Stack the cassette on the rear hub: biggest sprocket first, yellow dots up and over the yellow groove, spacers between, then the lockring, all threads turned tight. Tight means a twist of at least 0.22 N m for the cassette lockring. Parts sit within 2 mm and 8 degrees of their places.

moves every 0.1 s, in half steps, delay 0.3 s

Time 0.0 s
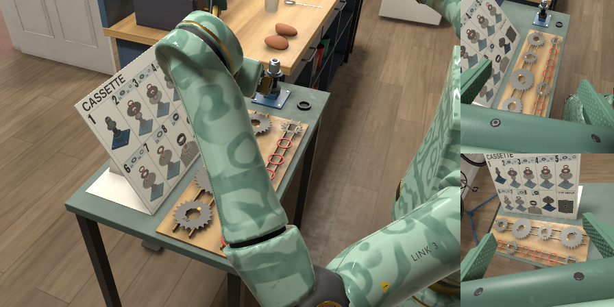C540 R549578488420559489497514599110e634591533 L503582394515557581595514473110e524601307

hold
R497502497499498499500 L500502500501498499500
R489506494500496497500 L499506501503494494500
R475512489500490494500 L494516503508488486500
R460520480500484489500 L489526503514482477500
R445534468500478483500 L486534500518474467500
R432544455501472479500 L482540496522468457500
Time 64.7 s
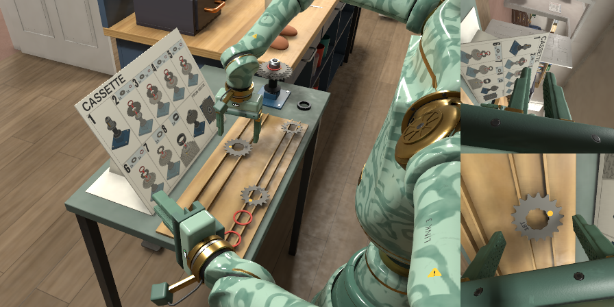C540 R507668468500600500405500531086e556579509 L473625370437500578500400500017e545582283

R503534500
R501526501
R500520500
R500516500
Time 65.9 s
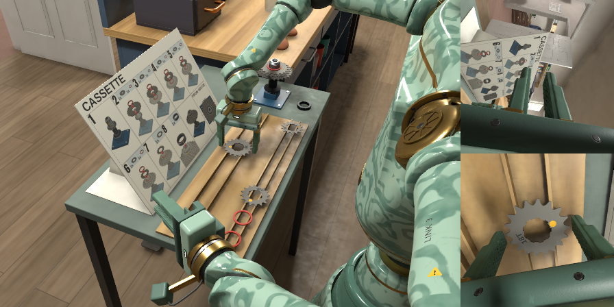C540 R507677468500600500405500531074e555585508 L473625370437500578500400500017e545582283

hold
R503474503500504500500
R504450507500512500500
R509450520500528500500
R514464531500544500500
R516474538500554500500
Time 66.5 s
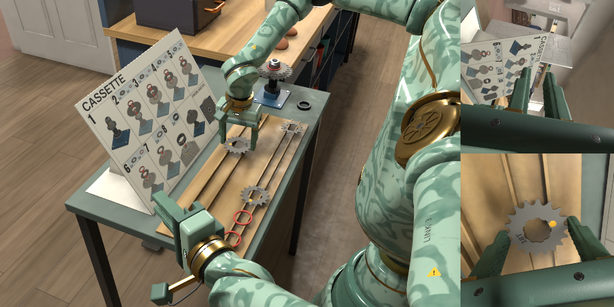C540 R508671469500600500407500538074e557581509 L473625370437500578500400500017e545582283

R517478540501556499500
R517478540501556499500
R517480540500556500500e526482525
R517480540500556500500
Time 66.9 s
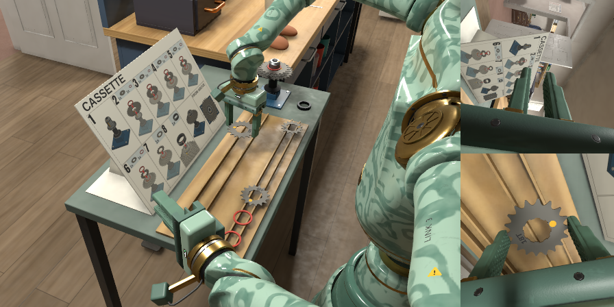C540 R511666477500600500426500567074e562577516 L473625370437500578500400500017e545582283

R516480541500556500500
R519482541500556497500
R517480540500556497500
R517480540500556500500
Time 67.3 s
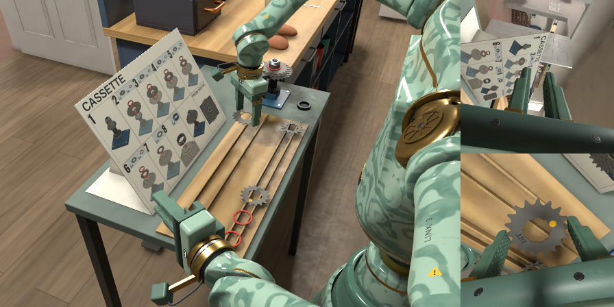C540 R515661487499600500466500594074e568574522 L473625370437500578500400500017e545582283

R517480540500556500500
R516480541501556499500
R517480540501556499500
R517480540501554499500
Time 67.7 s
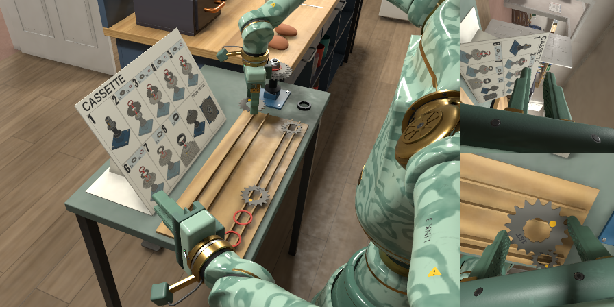C540 R518657494500600500503500600074e575572527 L473625370437500578500400500017e545582283

R517480540500554500500
R517480540500556500500
R517480540501556499500
R514480540501556499500
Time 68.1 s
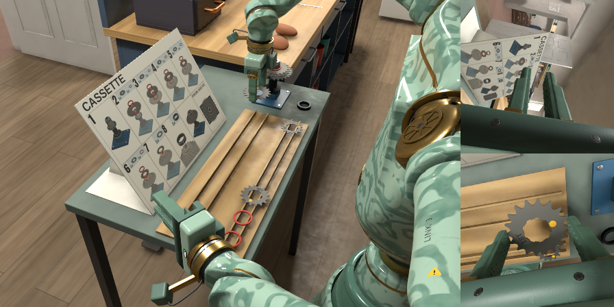C540 R522653504500600500549500587074e582571532 L473625370437500578500400500017e545582283

R516480541500556500500
R517482540500556500500e527488510
R517484540501556499500e525488508
R516486538501556499500
